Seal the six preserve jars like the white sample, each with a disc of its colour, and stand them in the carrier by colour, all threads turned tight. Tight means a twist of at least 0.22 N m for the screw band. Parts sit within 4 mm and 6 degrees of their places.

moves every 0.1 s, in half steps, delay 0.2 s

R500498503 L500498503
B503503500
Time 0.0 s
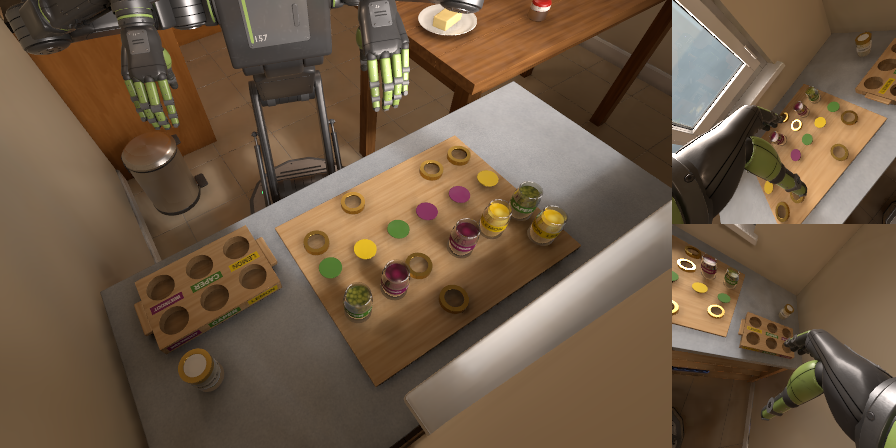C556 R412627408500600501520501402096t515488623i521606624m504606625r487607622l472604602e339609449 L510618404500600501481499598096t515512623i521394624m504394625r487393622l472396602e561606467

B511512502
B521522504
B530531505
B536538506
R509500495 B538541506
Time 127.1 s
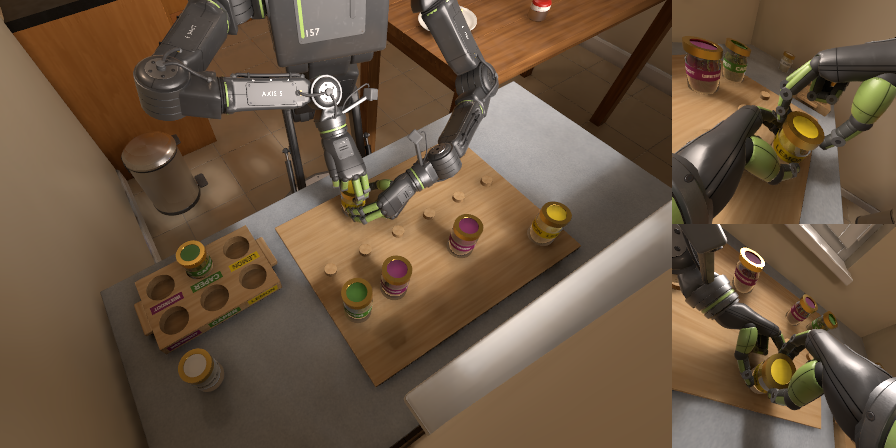C556 R501679393501600501523501403051t515513624i524580625m506579625r490542556l478542551e424614397 L503692393417549525529500596050t516485624i524419625m507419625r490457556l478459551e584669471

R499498501499560501500e558484497
R497498500500534503500e538478500
R497498500501524501500
R497498500500524500500t504532493i499485498
R497498500500524500500e521498502
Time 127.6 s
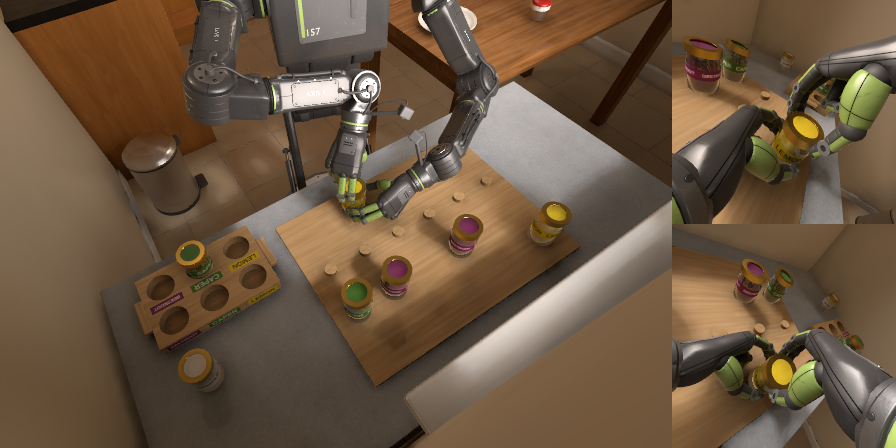C556 R501679393500600500463500407051t514513624i524579625m506579625r490543556l478542551e439613397 L503692392417549525530500596050t516485624i524419625m507419625r490457556l478459551e584669471

R497498500501522501500e524484502
R497498500501522501500e524482502
R497498500500524500500
R496498501500524500500t507532493
R496498501501524501500t508531493e518488502
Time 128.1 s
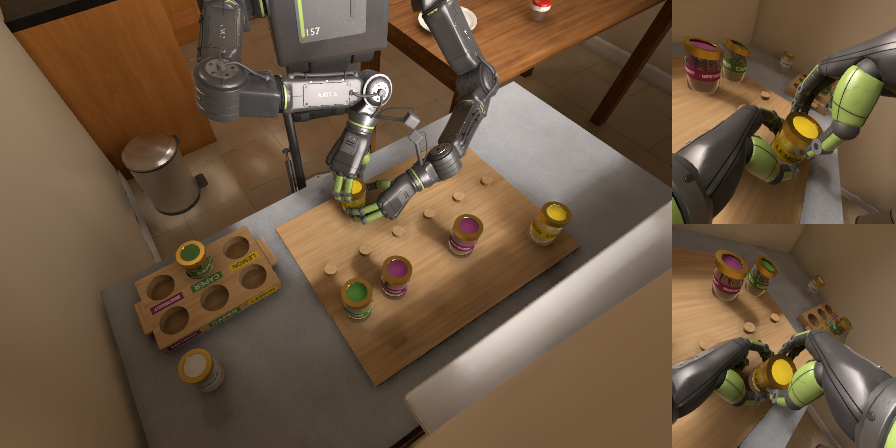C556 R501679393500600500444500417051t512513624i525579625m506580625r490543556l478542551e444612397 L503692393417549526530500595050t516485624i524419625m507419625r490457556l478459551e584669471

R496498501501524501500t509531493i497486498e520480501
R496498501501522501500t510531494
R496498501501518501500e508496500
R496498501500514500500e507490502
R499498501500500500500t511531494i498487498e501500499 L499496501500500500500
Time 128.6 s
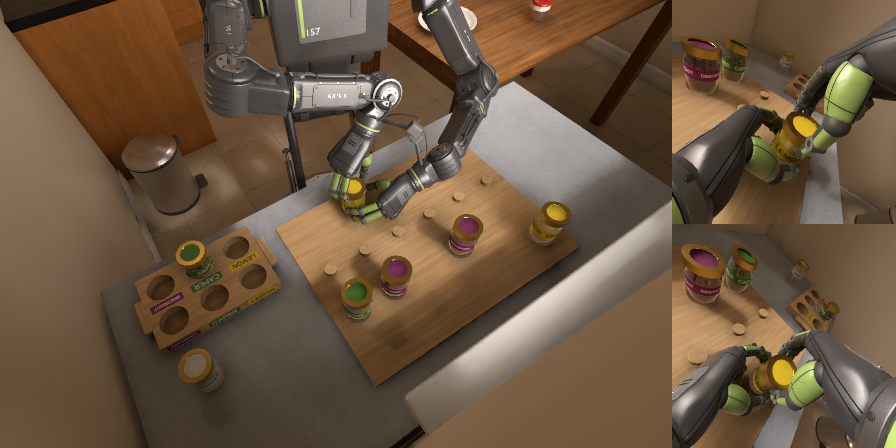C556 R501679393500600500429500430052t511513624i524579625m507580625r490543556l478542551e448610398 L503692393417549526530500595050t515484624i524419626m507419625r490457556l478459551e584669471

hold
hold
hold
Rt511531493m499487497
Rt511530494i497488498 L499500501t502472494i499516498m499517496
R499498501500496500500t511527495i498489499m499489498 L500500503t501487498i500507499m500508498
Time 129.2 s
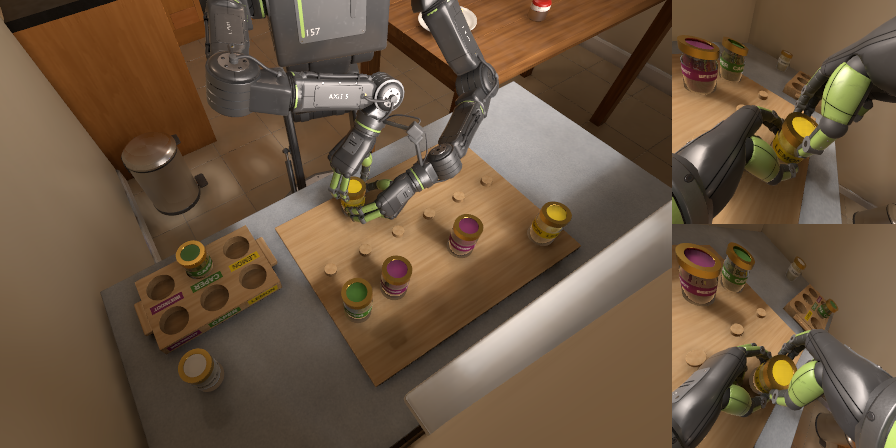C556 R501679393500600500429499430052t513512624i524578625m506580625r490543556l478542551e448610398 L503692393417549528532500595050t513484624i524419626m507419625r490457556l478459551e584669470

R497498503500486500500t510524496i498491499m499490498 Lt500501500i500499500m500499500
R496498501500482500500t509522497m500491499 L500498503t500503500i499498500m500498500
R497498500500482500500t506521497m500492499 L501496501t500505500i499496500m500496500
R499488501500488500500t501520497i499491499m500494499 L506494500t501513500i500489500m500490500r500502502l500501502
R497476500500494500500t498520497 L510492499t501511500i500489500r500501504l500502505
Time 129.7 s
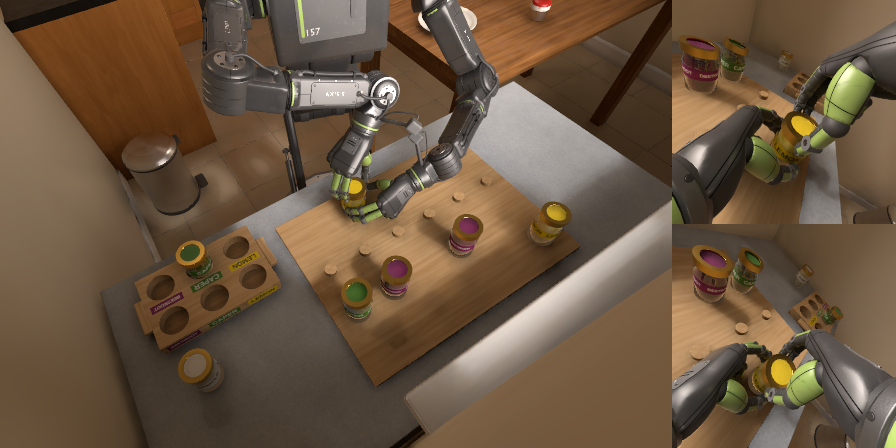C556 R501679393500600500439500421052t522512625i523580625m505579625r490543556l478542551e446609397 L503692393417549527531500595057t513487624i524415626m507415626r490457556l478459551e584669470

R480468494499492499500t497519498 L516488496t501506500i500496500m499497500r500503505l500501504
R455464485499486499500t497518498e442460497 L524480494i500503499r500501506
R426468471500476500500e411440502 L546468487500496500500l500500502
R402474460500464500500t498518497i500491499m501493498e379442512 L570456481500488500500i500502500r500499503
R391480457500454500500e347476524 L591448477500478500500r500500502
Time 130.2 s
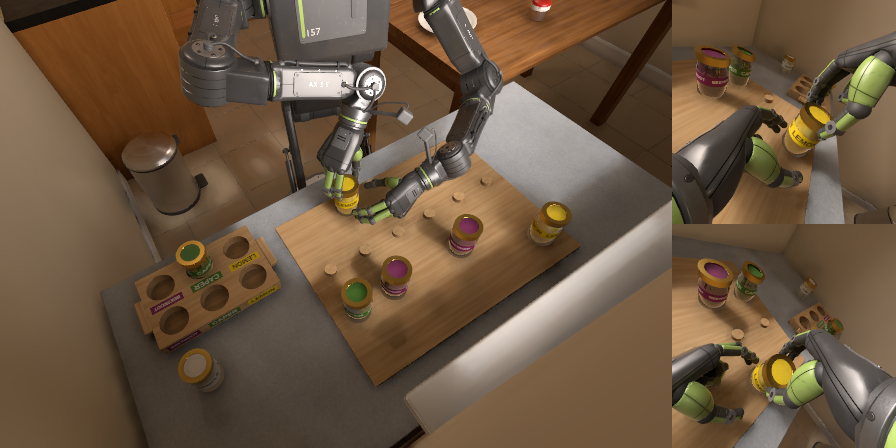C556 R492672389500600499449499414052t518513625i523580626m505580626r490543556l478542551e433600397 L511688391417549525529500596073t515497624i524409625m506409626r490460564l478460556e587667471

R391484457500448500500e333498542 L601448476500468500500l501500502
R390486456500446500500e335498565 L607450476500460500500
R388488454499444501500e343502585 L611454478500456500500
R390490456499444501500e360514596 L612460479500454500500l500500501
R391492454500448500500e383518600 L612468476500452500500
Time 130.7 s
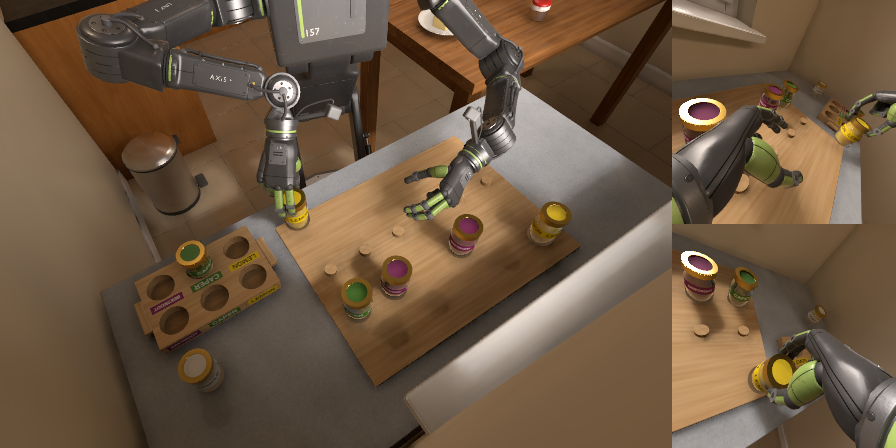C556 R462669375500600500497500400052t516513624i524580626m506581625r490543556l478542551e389596411 L539674383413550498497500600073t515497624i524410626m506409626r490460566l479460558e601657481

R395494456500456500500t499517498 L613484474500454500500l500501501
R404496459499462501500 L613504474500456500500
R426496468497474500500 L597530477500462500500
R454496480497486500500 L571558485500468500500
R478498491499494501500 L540562493500478500500
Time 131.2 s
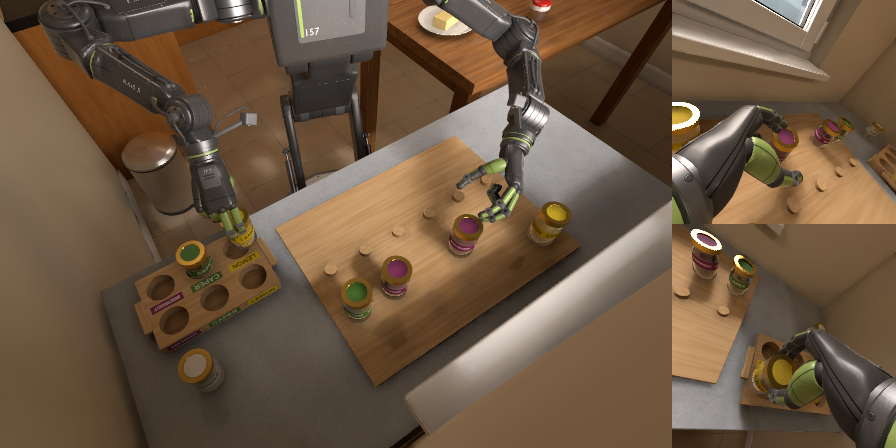C556 R435668364500600500535500406052t515513624i524580626m506581625r490543556l478542551e367602433 L570673374422550463457500590073t515497624i524410626m506409626r490460566l479461560e608651490

L516546499500488500500
R499496501 L504526502
L500510503500498500500
R500496503500500500500
hold
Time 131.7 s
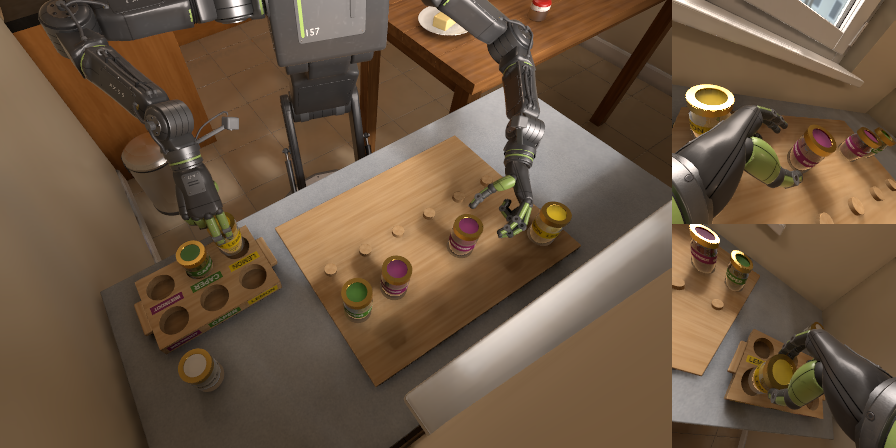C556 R432668362500600500537500407052t515513624i524580626m506581625r490543556l478542551e366603435 L576684373426550454447500585073t515497624i524410626m506409626r490460566l479461560e605654491

hold
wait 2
R501496504 L499498501
R504494504
L499496501
hold
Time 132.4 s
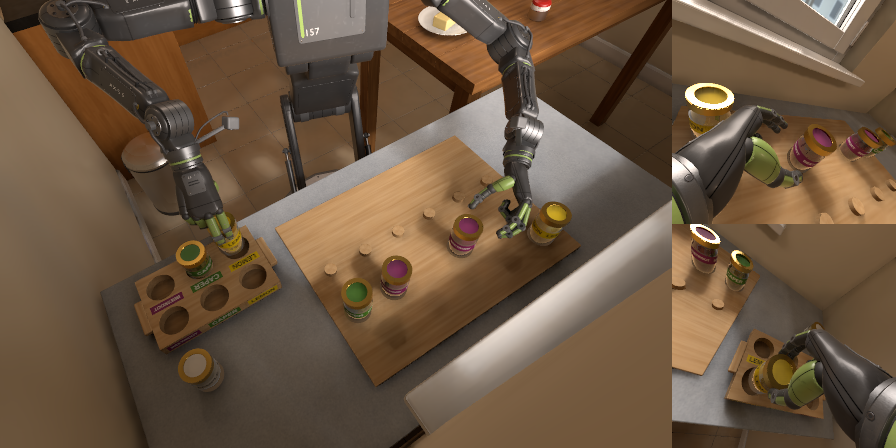C556 R432668363500600500537500407052t515513624i524580626m506581625r490543556l478542551e366603434 L575684373427550454447500585073t515497624i524410626m506409626r490460566l479461560e605655491

hold
R501500504 L493502498
R503504506 L483508494
R503508506 L474514487
R503512506 L468516481
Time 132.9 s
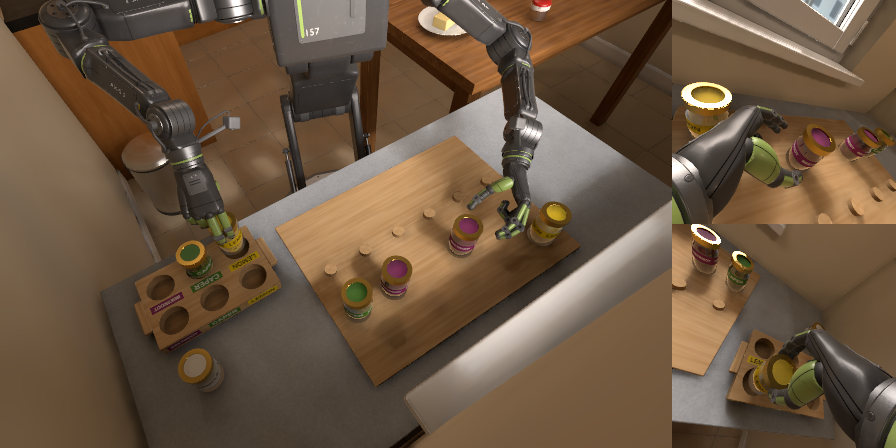C556 R433669363500600500537500407052t515513624i524580626m506581625r490543556l478542551e366603434 L573685372426550454447500585073t515497624i524410626m506409626r490460566l479461560e604656490

R503518506 L465518481
R501522504 L467518482
R500524503 L475516485
R500522503 L479512489t500493500i500505500m500506500
R500516503 L485508492t500487500i500511500m500512500
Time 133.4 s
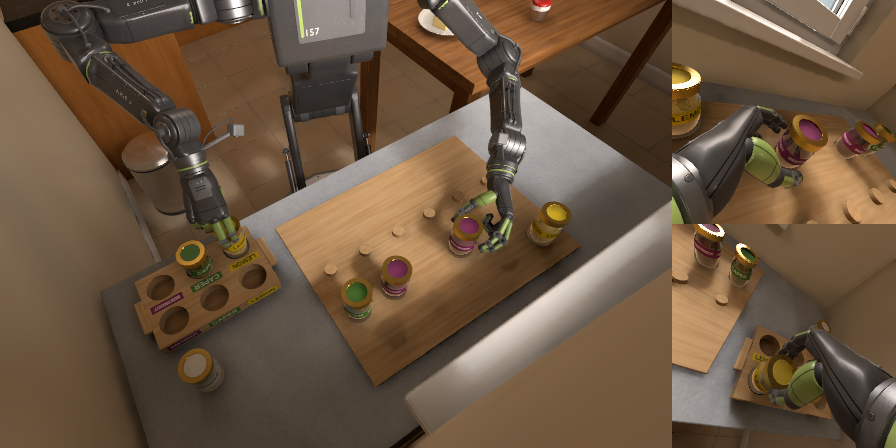C556 R433675364500600500537500407052t515513624i524580626m506581625r490543556l478542551e367604433 L565691366426550454447500585073t515497624i524410626m506409626r490460566l479461560e598662484

R500512503t501513498i499494499m500494499 L490504495t500487500i500511500m500512500
R501506501t500504500i500498500m500498500 Lt500489500i500511500m500511500
R501500501t500499500i500501500m500501500 Lt501498500i499500500m500501499
R500498503t500497500i500503500m500503500 Lt501491499i499501499m500502498r500500498l500499498
R500498503t500496500i500505500m500505500 Lt501485498i499504499m500505498r500500497l501500497
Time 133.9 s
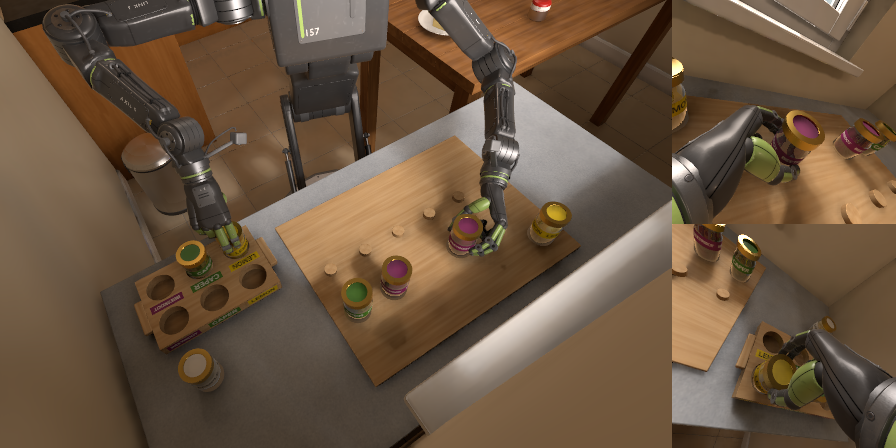C556 R433679363500600500537500407055t515511625i524581626m506581626r490543556l478542551e367605432 L563692365427550454447500585054t515488625i524419626m506419626r490460566l479461560e596664483

Rt500493500i500507500m500507500r500498504l500499503 Li500506499l501499497
R501496501t500495500m500505500r500499503 Lt501484498i500509499m500510498r500500497l501499497
R500484503r500498506l501498506 L497488503r500500497
R504468504500496500500r500499504l501499503 L488476508500504500500r500500497l500500498
R521462511500482500500r500500504 L461466520500514500500r500500497l500500498
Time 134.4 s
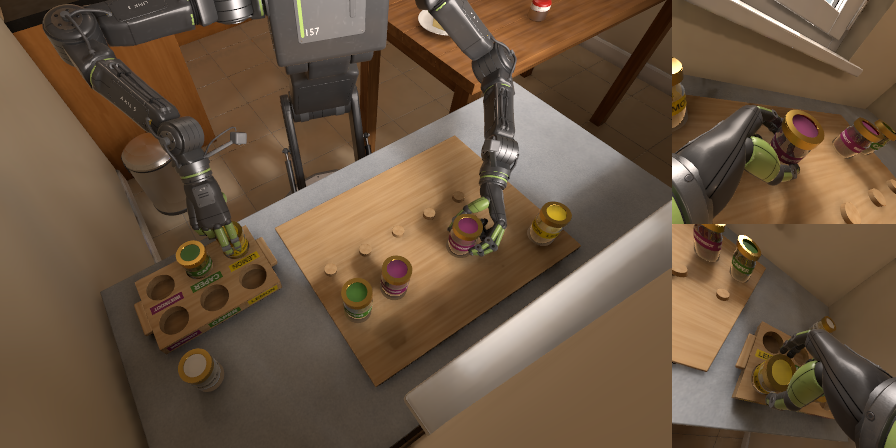C556 R433678363500600500537500407069t515505625i524588626m506589625r490541560l478540554e367605433 L562692365426550454447500585052t514486624i524419625m506419625r491460561l479460555e596664483

R540466520500464500500r500500502l500500502 L434464535500526500500
R560470526500446500500r500500502 L410474544499538499500t503484498i499508500r499499498l500499498
R568478529500432500500r500500502 L395482549497550500500
R570484527500424500500r500500502l500500502 L391492551499558501500
R567488527500422500500t500501500r500499501 L390500552500560500500m500509499r500499499l500499499
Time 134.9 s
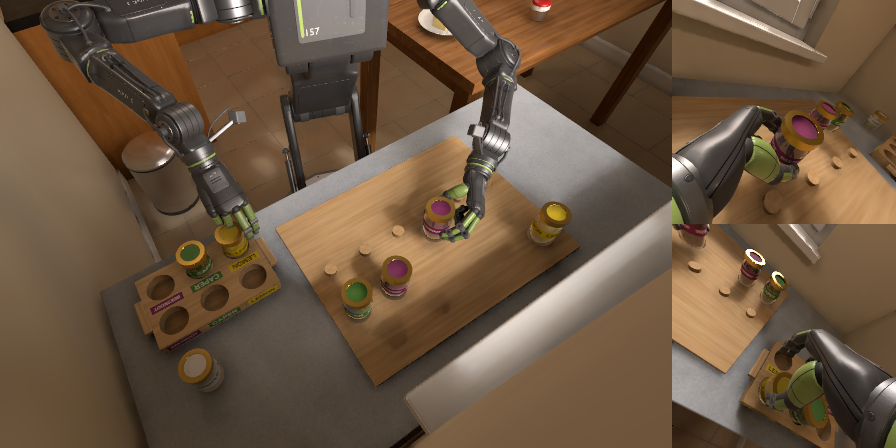C556 R445670369500600500570500429069t515504624i524588626m506589625r490541565l478539558e369602430 L542685375417550477473500596052t514486624i524419625m506419625r490459558l479459552e599660482

R563488526500422500500 L388508551500558500500
R559490524500422500500 L392516549500552500500
R556492524500422500500 L410522541500540500500r500499499
R556492524500422500500e558510445 L434522532499526501500
R557492526500422500500e568506444 L458520523499516501500
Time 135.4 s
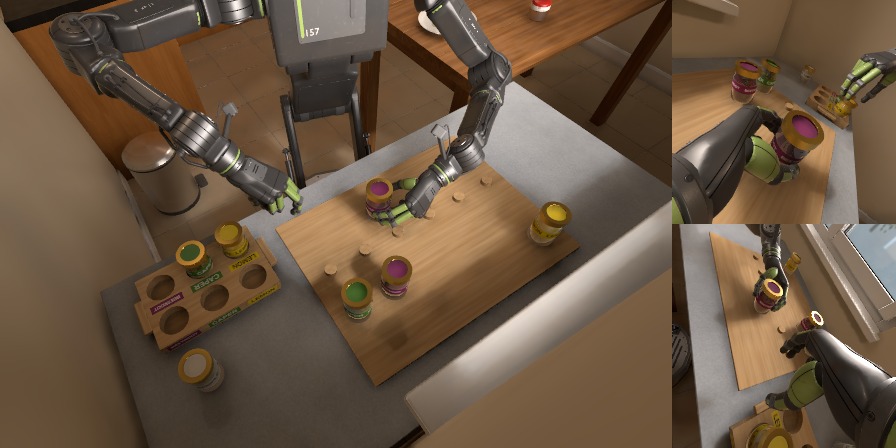C556 R462667375500600500600500495069t515505624i524588626m506589625r490540566l478539559e380603418 L513689389416550519522500598052t514486624i524419626m506419626r490458557l478458551e589665472

R559492524500422500500e575508446 L481516512
R557494523500422500500e585510447 L494508505500502500500
R557494523499422499500e588508453 L497508506
R557494526500422500500e599506456
R559494524500424500500e609504461
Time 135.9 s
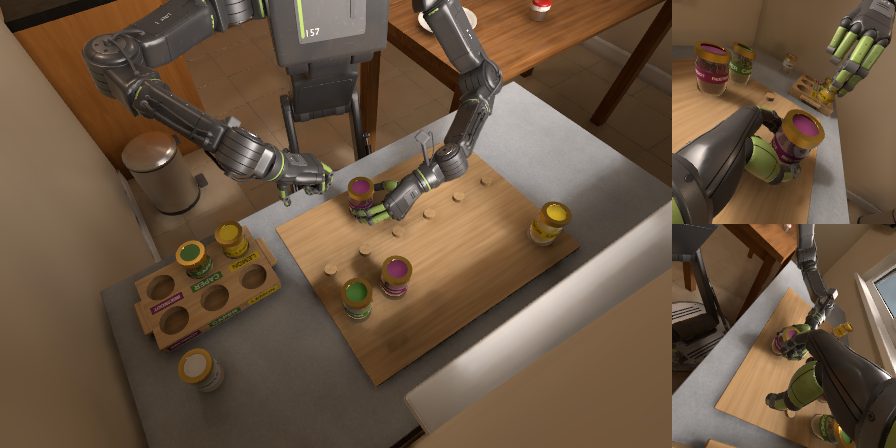C556 R478666381500600500576500565069t515505624i524588625m506589625r490540566l478539559e401605404 L507692392417550525529501596052t516486624i524419626m506419625r490458556l478458551e586668471

R563496526499424501500e610508471
R567494527499424501500e619502478 Lt499484498r500499499
R571496529500426500500e623502488
R570496530500434500500e616506498
R554496526500454500500e589502504
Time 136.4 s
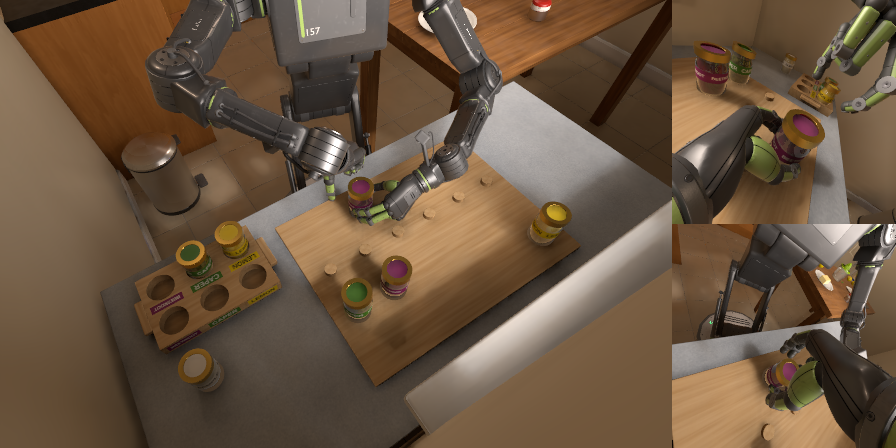C556 R496665388500600500513500599069t515505624i524588626m506589625r490540566l478539559e432606397 L507692391417550525530501596052t516486624i524419626m506419625r490457556l478458551e586668471

R535498517497472500500
R515500508497488500500
R503498503500496500500 Lt498484497
hold
hold
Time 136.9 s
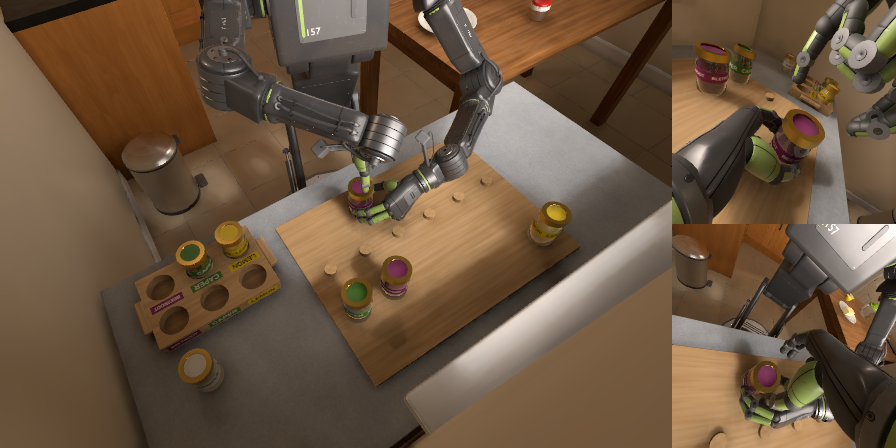C556 R506665392500600500488500599069t515505624i524588626m506589625r490540566l478539559e446606397 L507692392417550525530501596052t516486624i524419626m506419625r490457556l478458551e586668471

R499498501
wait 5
R494498503 Lt497484498
R493498501
hold
hold
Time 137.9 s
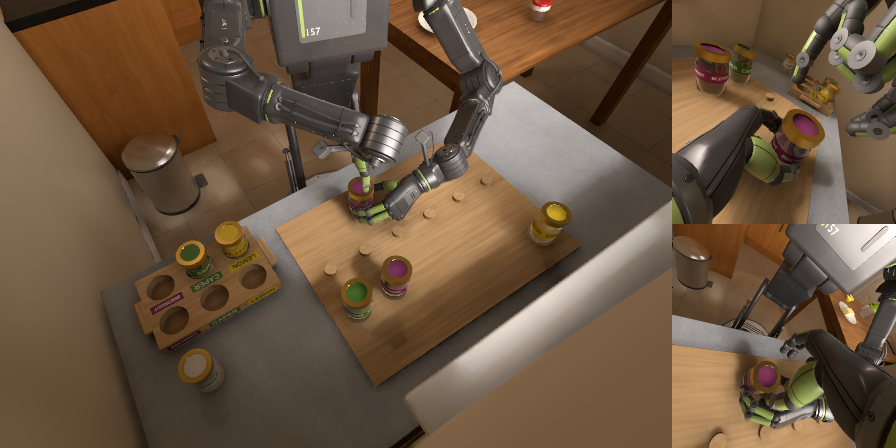C556 R505665392500600500488500599069t515505624i524588625m506589625r490540566l478539559e445606397 L507692392417550525529501596052t516486624i524419626m506419625r490457556l478458551e586668471

hold
R499512501
R497526500
R497536500
R497538500
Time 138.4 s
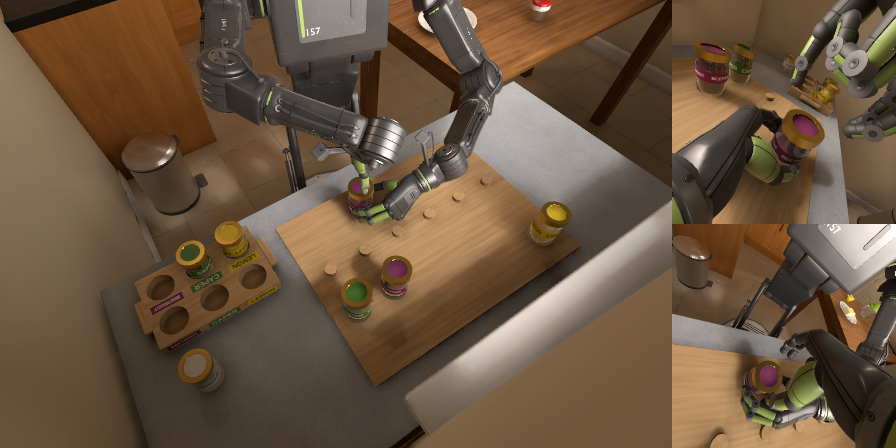C556 R505668392500600500488500599069t515505624i524588625m506589625r490540566l478539559e446608397 L507692392417550525529501596052t516486624i524419626m506419625r490457556l478458551e586668471

R497534500
R496526501t500506500i500494500m500494500
R497518503t500512500i500488500m500488500
R497512503t500511500i500488500m500488500
Rt500499500i500501500m500500499
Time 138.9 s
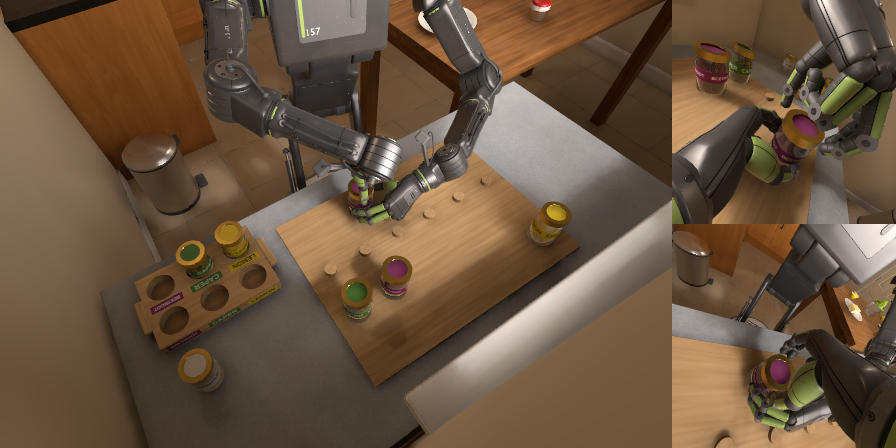C556 R505676391500600500488500599057t515511625i524583626m506583626r490540566l478539559e446614398 L507692392417550525529501596052t515486624i524419626m506419625r490457556l478458551e586668471

Rt500504500i499500500m500499499r500500499l501500499
Rt501511499i499497500m500496499r500500497l501500497
Rt501514498i499493499m500493499
Rr500500497l501500497
R499500501499508499500t501515498i499490499m500489499r500500497e496496498
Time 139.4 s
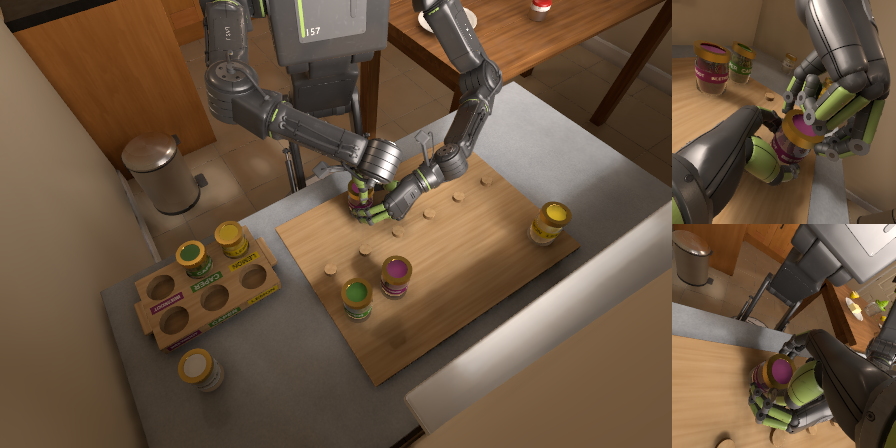C556 R505677392500600500488500599053t515514624i524582626m506583625r490540563l479539557e446614398 L507692392417550525529501596052t515486624i524419626m506419625r490457556l478458551e586668471

R499500501499544499500l500500498e465492495
R497498500500582500500r500500497l500500498
R497500497500598500500t500515498l500500498
R497500497499602499500r500501497l500501498e407492500
R497498497499602499500
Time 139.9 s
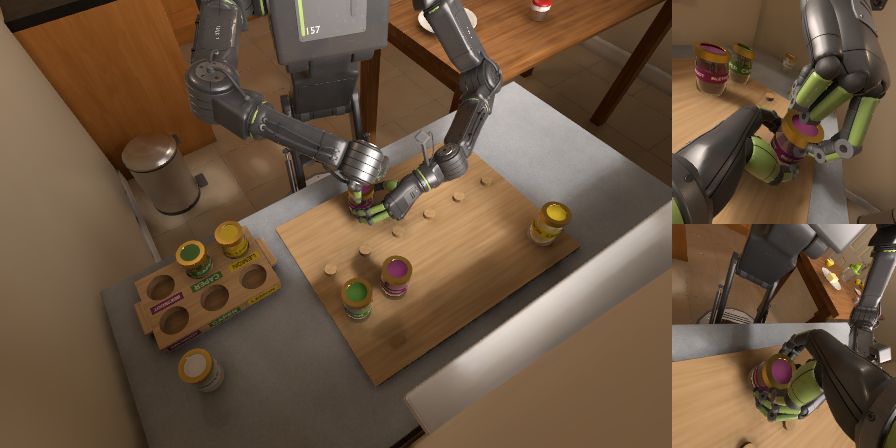C556 R505677392499600500538500593052t515514624i524581625m506582625r491540559l479540554e433613397 L507692392417550525530501596052t515486624i524419626m506419626r490457556l478458551e586667471

R497500497499602499500e416472510 Le500504500
R499498496500594497500r499501499l500501499
R500498497500586497500e454448513
R500498497499570499500
R499498499499548499500t498516498m500491498r500502499l500501499
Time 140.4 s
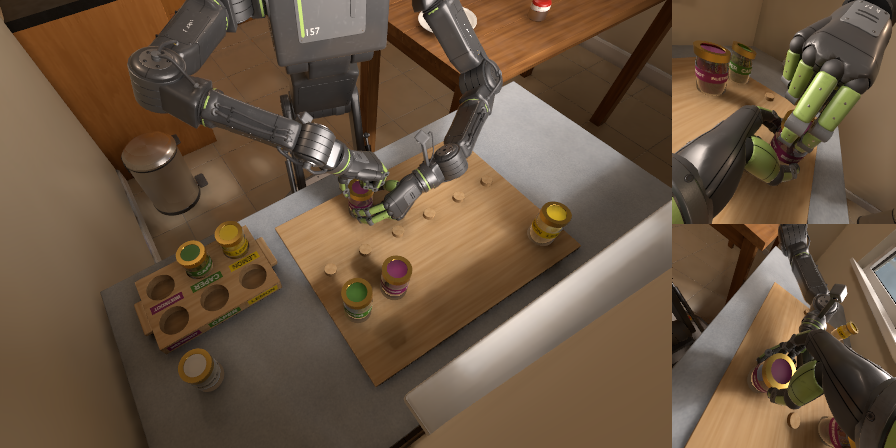C556 R505677391499600501596500528052t516514624i525581625m506581625r490541557l478541552e414604399 L507692391417550525529501596052t515486624i524419626m506419626r490457556l478458551e586667471

R499498499499534499500e508450506
R501498499500528500500
R501498499500528500500e534440507
R500498497499528499500
R499498499499526499500e545438513
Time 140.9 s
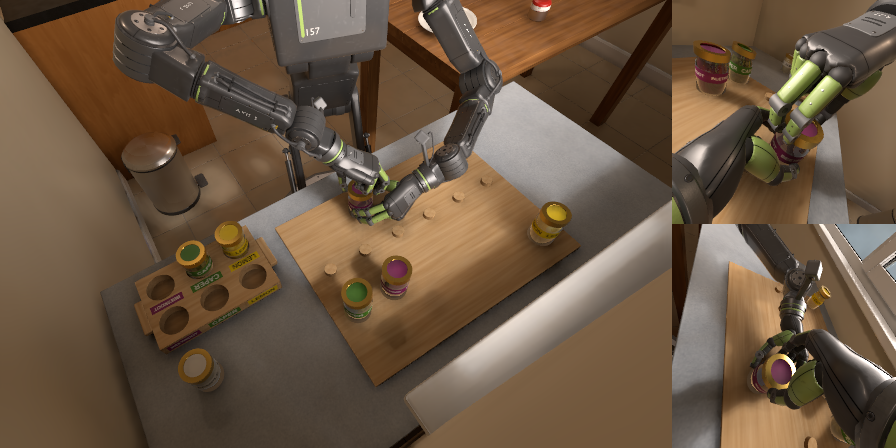C556 R505678391500600501600500493052t516513624i524580625m506580625r490543556l478542551e417589401 L507692391417550525529501596052t515486624i524419626m506419626r490457556l478458551e586667470

R499498499500526500500e531462509
R499500501501534501500 Lt497485498i500509499
R497500500499548501500
R497498497497558500500
R497498497499564499500
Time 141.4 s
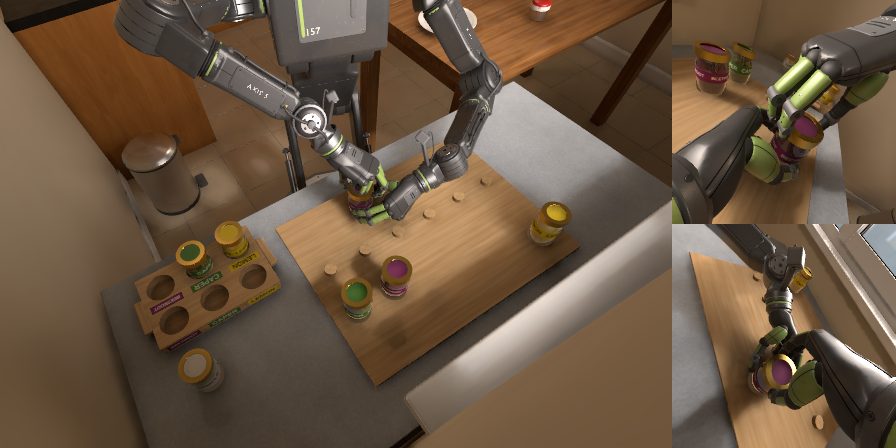C556 R505678392499600501593501463052t514513624i524580625m506580625r490543556l478542551e419586401 L507692391417550525530501596052t515485624i525418626m506418626r490457556l478458551e586668470

R497498497499580499500e515546486
R497498497500594500500e547530486
R499500499500600500500
R499500499499602501500e589520490
R497500500499602501500
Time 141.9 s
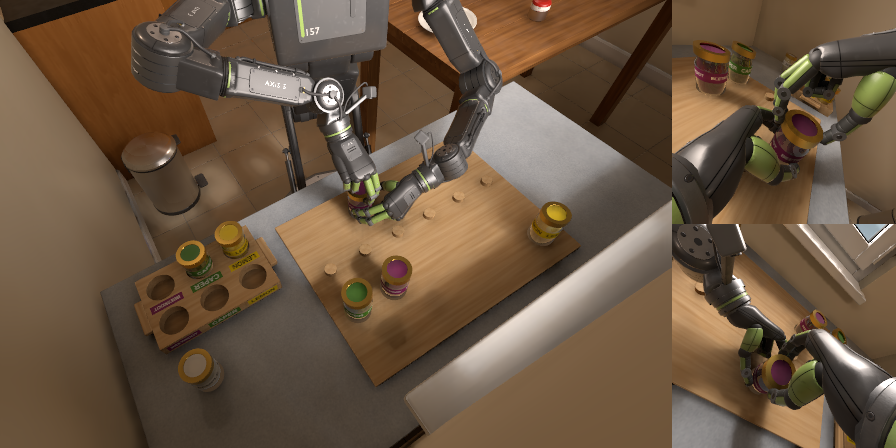C556 R505678391500600501539501408052t515512624i524579625m506580625r490543556l478542551e426598398 L507692391417550525529501596052t515485624i525418625m506418626r490457556l478458551e586668470

R497500500500602500500e588528500
R497500500501602501500i499494500m500494499e585520505
R496500501501602501500e580518509
R497500503501602501500
R497500503501596501500t502512499i499496499m500495499e551524510
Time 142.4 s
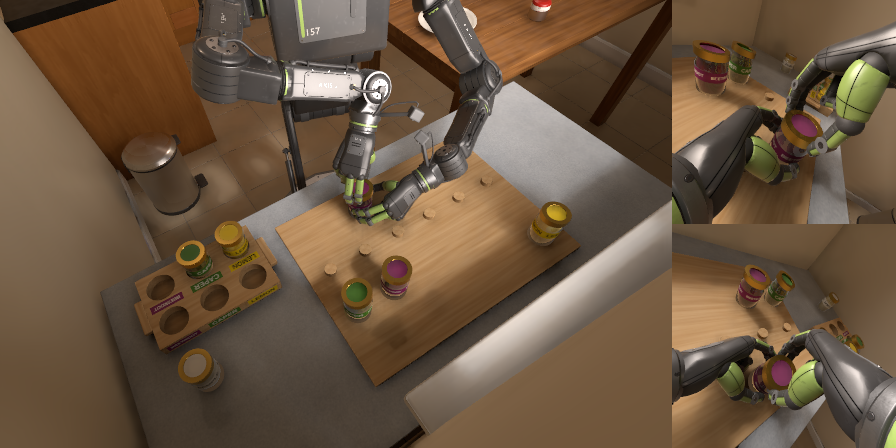C556 R505678391501600500446500416052t513512624i524579626m506580625r490543556l478542551e448603398 L507692392417550525530501596052t515485624i525418625m506418626r490457556l478458551e586667470

R497500503501574501500t501503500i500499500m500498500e544502511
R497500503500546500500t500499500i500501500m500501500e531486509
R497498503500522500500t500497500i500503500m500503500
Rt500495500i500506500m500505500
R499500501t502493500i500509500m500507500r500499502l500500503
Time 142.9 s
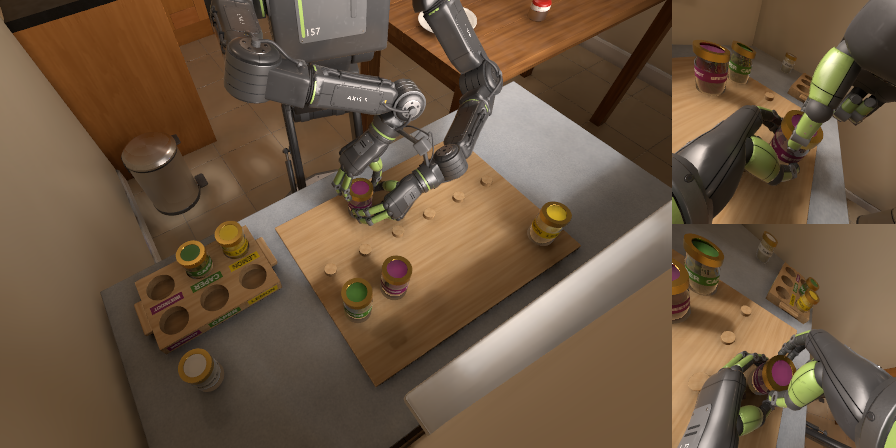C556 R505678391500600499409499459057t513509624i524581626m506582625r490543556l478542551e457605400 L507692392417550525530501595052t515485624i525418625m507418626r490457556l478458551e586668471

Rt502496500i499506500r500498506l501498505
Rt502499500r500499504l501497506
Rt501501500r500497504l500499503
R499498501500472500500r500498503l500500502 Lt499476495i498514498m499515496r500500501
R499498501500430500500r500499503l500500502e473472495 Lt500469493i498518498m499518496
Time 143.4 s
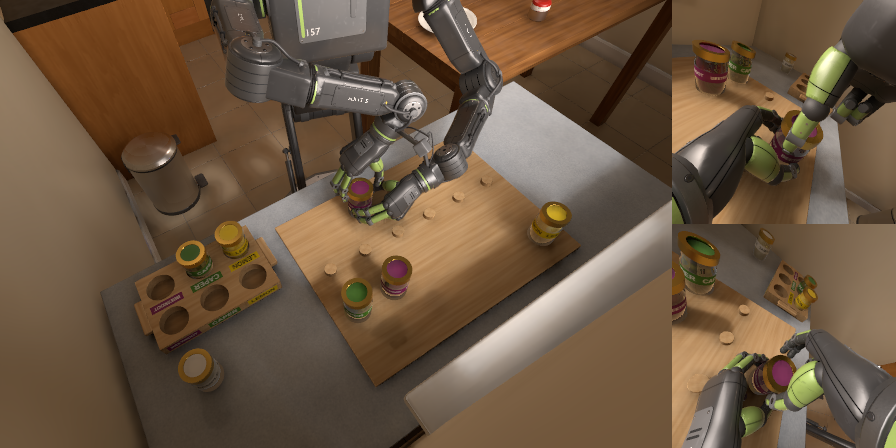C556 R505678391500600500409500460069t515504624i523589626m506588625r490541561l479540557e457605400 L507692392417550525530501595052t515485624i525418625m507418626r490457556l478458551e586668471

R497496500500406500500 Li498518497
R497496500500398500500r500500502 Lt500468492r499500500
R497498500499398499500r500500502l500500501e435466492
R497498503499400499500r500501501e421480492
R499498501500398500500r500501501l501499501
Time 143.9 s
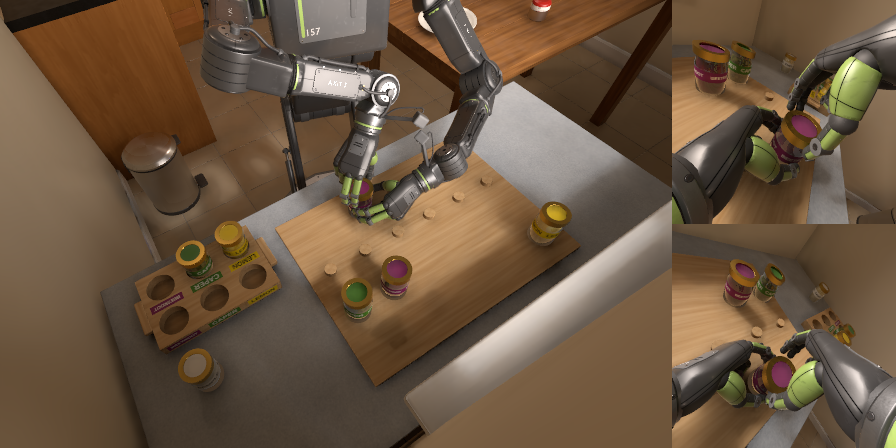C556 R505678391500600500469500405068t515505624i523589626m506588625r490539565l478540559e446596398 L507692392417550525530501595051t515485624i525419625m506419625r490457556l478458551e586668471

R499498501500398500500
R499496501500400500500
R499498501500400500500
R499498499501400499500e439478514
R500500500501404499500e474452516
